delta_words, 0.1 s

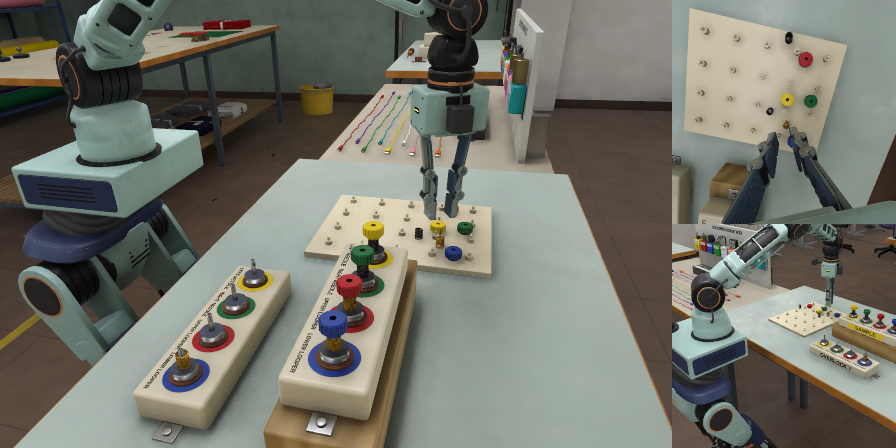R 154 325 692, -1 100 0, 98 1 19, 22. Base. Camera 1277, -2 46 89, 100 3 0

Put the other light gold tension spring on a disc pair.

R right 4 down 25 away 4 cw 2 tipright 1 B500500500
